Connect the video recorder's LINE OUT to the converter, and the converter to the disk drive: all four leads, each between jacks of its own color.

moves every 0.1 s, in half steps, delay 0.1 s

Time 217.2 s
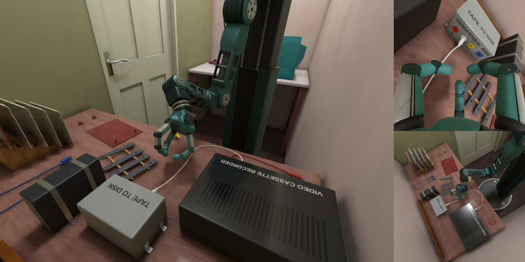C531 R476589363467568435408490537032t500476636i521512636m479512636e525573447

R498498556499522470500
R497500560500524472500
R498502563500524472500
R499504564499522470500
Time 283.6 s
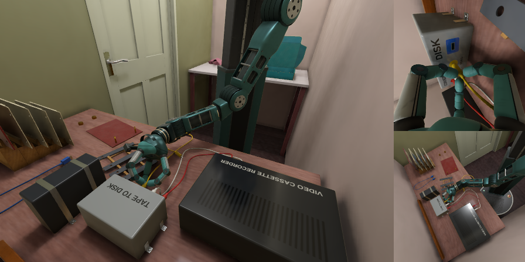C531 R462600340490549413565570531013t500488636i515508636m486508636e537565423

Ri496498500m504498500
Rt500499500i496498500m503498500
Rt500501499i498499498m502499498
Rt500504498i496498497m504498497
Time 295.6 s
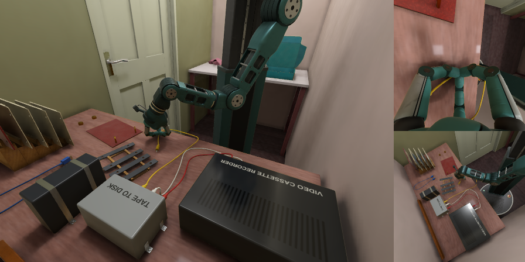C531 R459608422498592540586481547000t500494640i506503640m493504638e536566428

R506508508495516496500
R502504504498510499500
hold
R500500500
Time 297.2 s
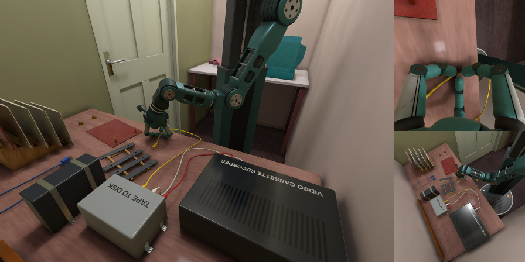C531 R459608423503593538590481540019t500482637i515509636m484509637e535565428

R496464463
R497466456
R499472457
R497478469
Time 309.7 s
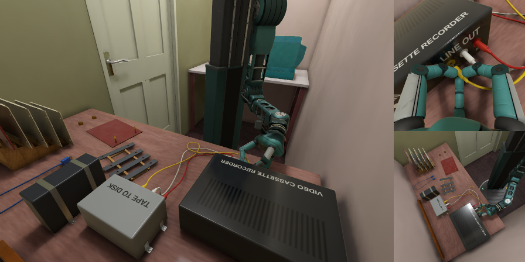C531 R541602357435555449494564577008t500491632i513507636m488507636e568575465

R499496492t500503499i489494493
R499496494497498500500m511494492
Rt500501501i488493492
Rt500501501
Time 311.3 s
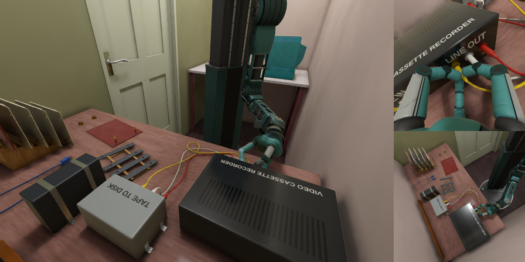C531 R541600355436546438484571569006t500495631i513507637m488507637e568575468

R498498490
hold
hold
hold
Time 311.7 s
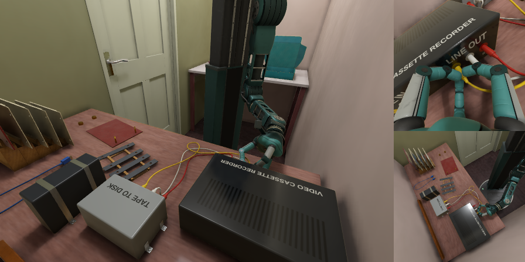C531 R541600355436547439486571569005t500495631i513507637m488507637e568575467

R498498493
hold
Rt500501500i491495494m509495494
R500500497t500501500i498499499m502499499
R500500500t500499500i501500500m499500500
Rt500498500i501501500m498501500
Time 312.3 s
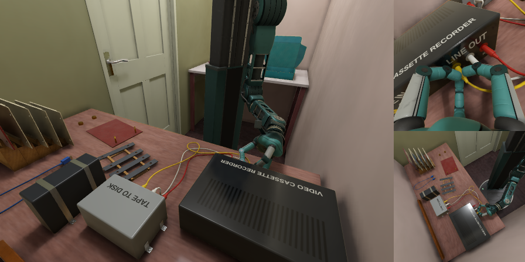C531 R541600355436547439485571569007t500495631i513508637m487507637e568575467

R500500500t500497500i502501500m498501500
R504500508503502500500t500497500i503502500m497501500
R507500514504504498500t500497500i504502500m497502500
R507500514501506498500t500496501i502501500m498501500
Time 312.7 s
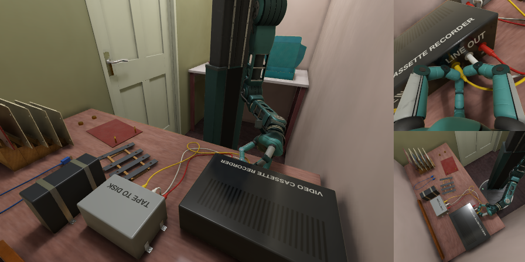C531 R542600357435548441488570570014t500491631i516509637m484509637e568575468

R504500511501504498500t500498505i495497499m505497499
Rt500499505i495497499m505497499
Ri495497500m505497500
Rt500499501i499500499m501500499
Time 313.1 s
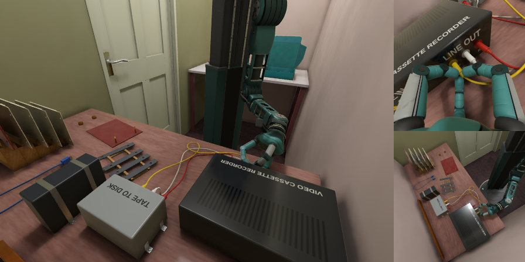C531 R542600358435549442489570571008t500489636i512507637m489506637e568575468

Rt500502498i496498497m504498497
Rt500499500i499500500m501500500
Rt500502499i496498498m504498498
R502500501t500504498i493496496m507496495
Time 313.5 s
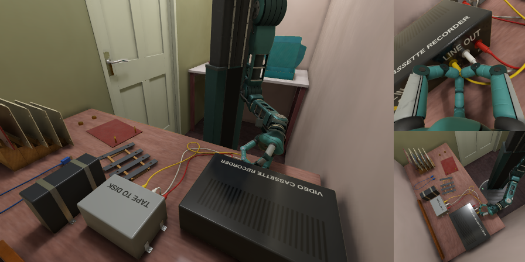C531 R542600358435549442489570571006t500490635i511506636m490506636e568575468

Rt500506496i491495493m509495493
R500500500t500504498i492495495m509495494
Rt500496503i499499501m501499501
hold
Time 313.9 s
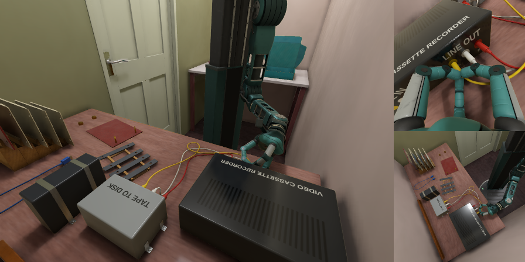C531 R542600358435549442489570571004t500492635i510506637m490506637e567575469

hold
R498500496
R497500495i498499500m502499499
R496500492
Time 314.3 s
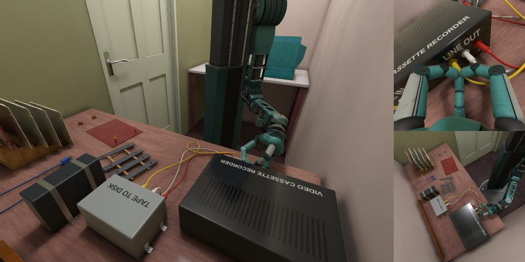C531 R542600358435549442489569571006t500490636i510506637m490506637e568575468

R495500491i498499499
R493500486m503498499
R491500482
R490498481i496498499m504498499
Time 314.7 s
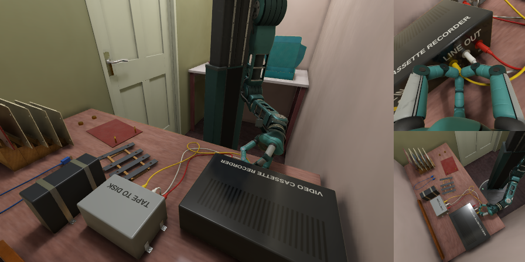C531 R542600357435549442489569571007t500490636i511507637m489506637e568575467

R490498481m504498498
R490498481i495497498
R488500477m505497498
R488500474i494497498
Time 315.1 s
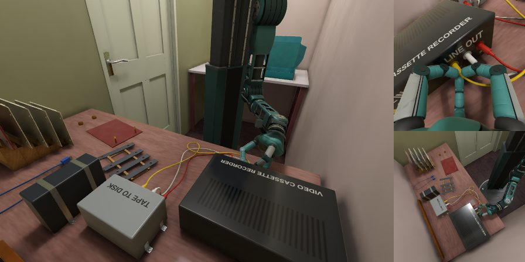C531 R541600356435549442489569571008t500490636i512507636m489507636e568575466

R486498473i493496499m506496499
hold
hold
Ri492495497m508495498
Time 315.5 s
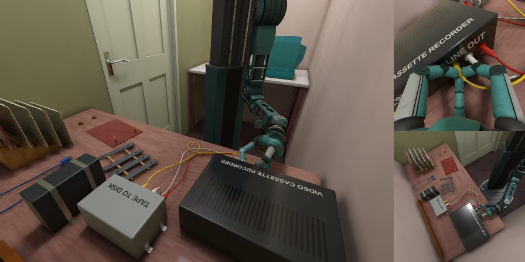C531 R540600354435549442489569571008t500490636i512507638m488507637e568575465

hold
R495500488i491495497m509495497
R500500497m510494496
R507500511t500498500i492496496m508495496
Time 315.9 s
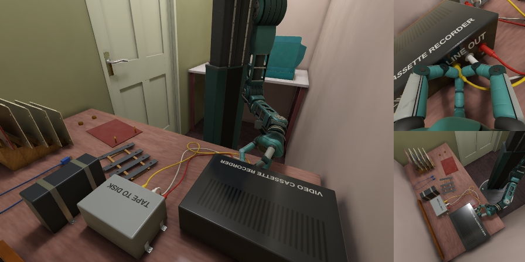C531 R541600355435549442489570571008t500489636i512507639m488507639e568575465

R505502512t500492500i498499495m503498495
Rt500491500i500500494m500500494
Ri502501494m498501494
Ri503502497m497502497
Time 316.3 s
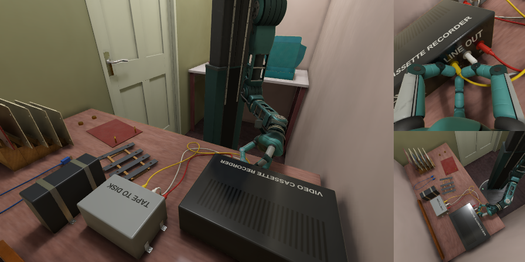C531 R541600356435549442489570571015t500481636i512507633m488507633e568575467

Ri505503501m495503501
Ri504503503m495503503
R503498503i503502503
R511492509m498501502
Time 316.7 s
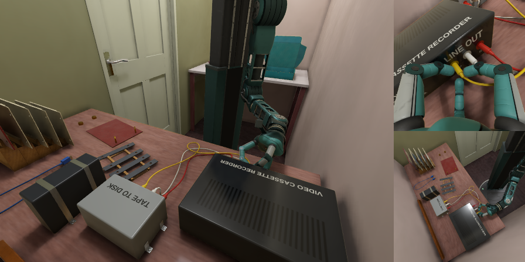C531 R542600356435549442489570571022t500480636i516509636m483510635e568575467

R520486517
R527480524
R533476530
R536474532
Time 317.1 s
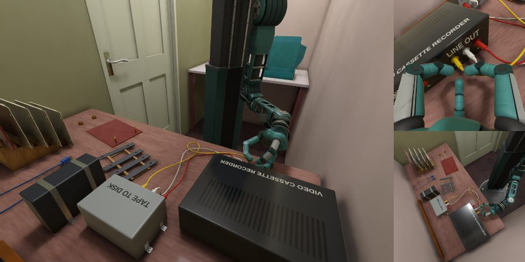C531 R548595362435549442489570571023t500480636i517510636m483510636e566574471

R530480527
R520486517
R511492509
R505496504
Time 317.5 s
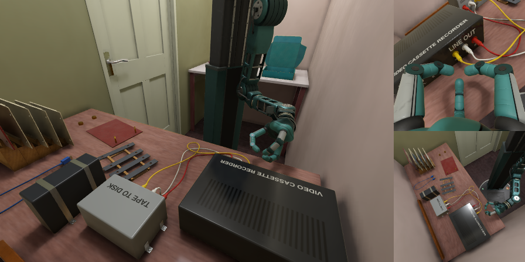C531 R552592366435549442489570571023t500480636i517510636m483510636e564574473

R502498501
hold
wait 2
R500494500e500494500
R500480500e500480500
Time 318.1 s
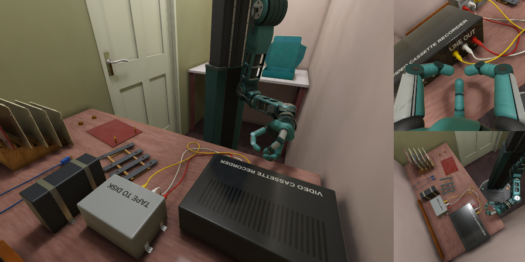C531 R552591366435549442489570571023t500480636i517510636m483510636e564574474

R500466500e500466500
R500454500e500460500
R500450500e500460500
R500454500e500460500
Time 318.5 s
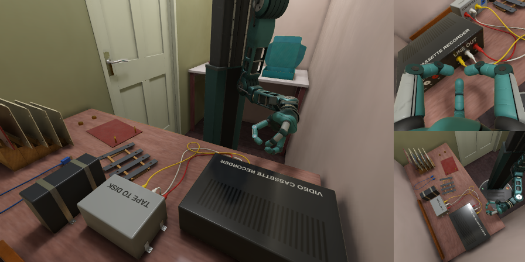C531 R552582366435549442489569571023t500480636i517510636m483510636e564566474

R500460500e500460500
R500460500e500460500
R500462500e500460500
R500462500e500460500
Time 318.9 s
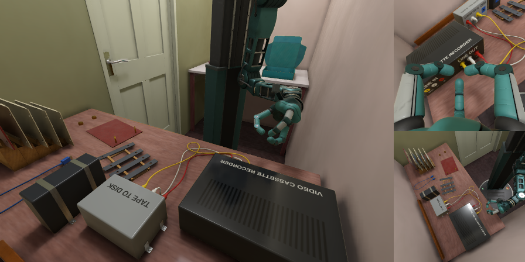C531 R552573366435549442489570571023t500480636i517510636m483510636e564557474

R500464500e500460500
R500472500e500460500
hold
hold
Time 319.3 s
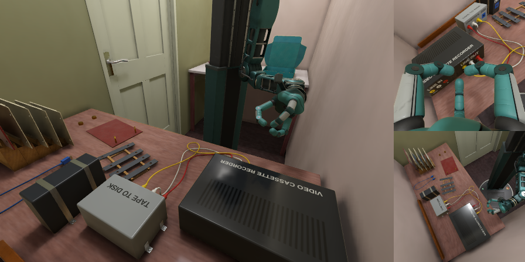C531 R552567366435549442489570571023t500480636i517510636m483510636e564549474

hold
hold
hold
hold
B499500496
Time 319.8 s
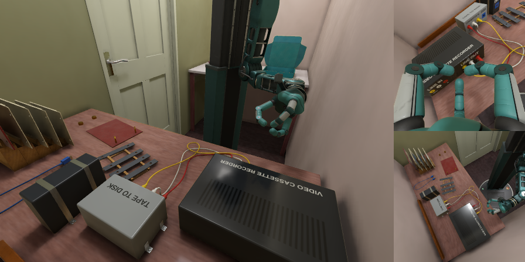C531 R552567366435549442489570571023t500480636i517510636m483510636e564549474

B497500489
B494500481
B491500474
R497498503 B489500468
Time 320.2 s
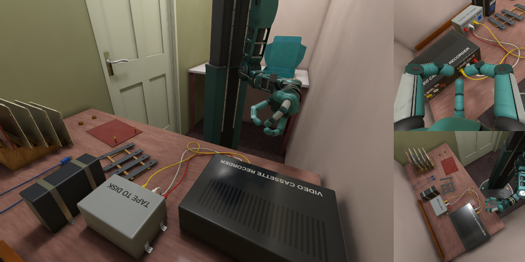C531 R545567368432549446492569572023t500480636i517510636m483510636e562549475

B487500461
B485501454
R498500499500502500500 B483501448
B482501444
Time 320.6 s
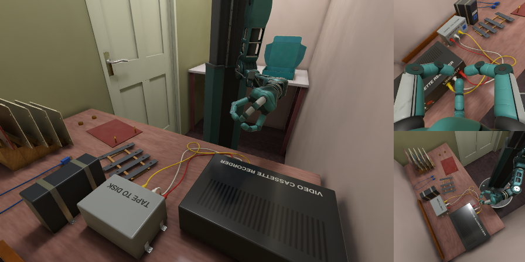C531 R527567377424549456503569572023t500480636i517510636m483510636e559550480

B480501438
B478501433
B477502429
R500498503 B476502425
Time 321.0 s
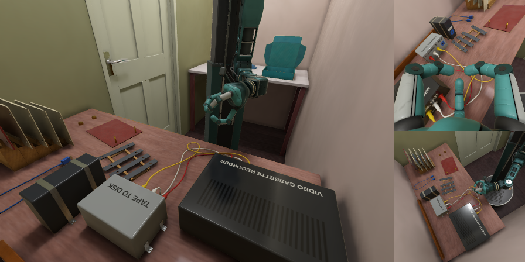C531 R502567394417549473518569570023t500480636i517510636m483510636e555550489

B475502423
B474502422
B474502420
B474502419
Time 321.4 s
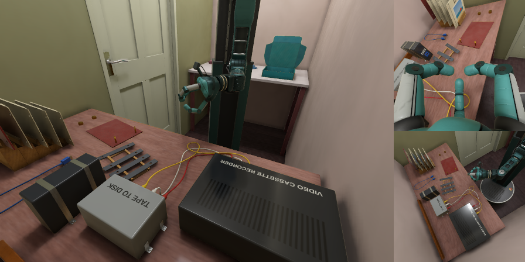C531 R479567421413549494534569563023t500480636i517510636m483510636e553550500

B474502419
R500500500 B474502419
B475502420
B475502422
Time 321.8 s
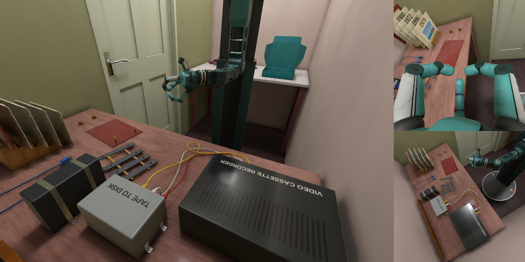C531 R461567457415549518550569551023t500480636i517510636m483510636e554550511

B476502425
B477502430
B478502433
R501500498 B480502438
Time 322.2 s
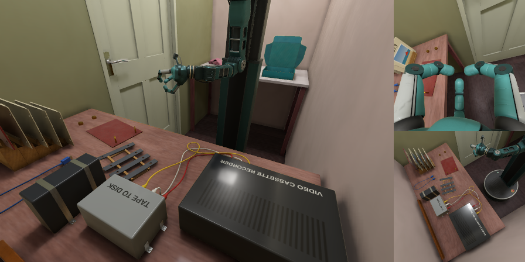C531 R454567488420549536560570539023t500480636i517510636m483510636e557550520

B482502443
B484502449
R500500497 B486502455
B488501461
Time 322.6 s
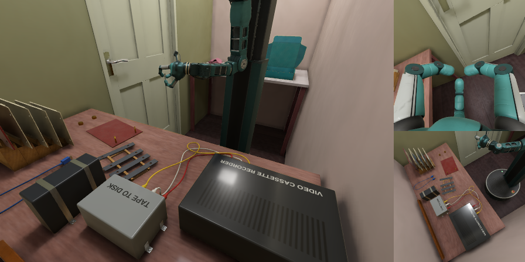C531 R454567510427549548565570530023t500480636i517510636m483510636e560550527

B490501468
B492501475
B494501481
R500500497 B497501489
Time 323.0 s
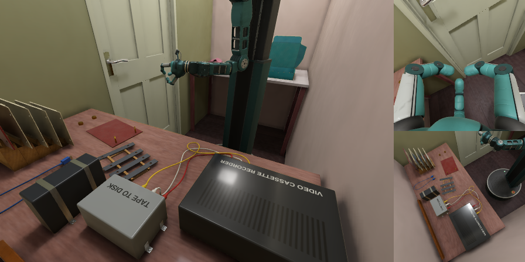C531 R455567519430549552567570525023t500480636i517510636m483510636e562550530

hold
hold
hold
hold
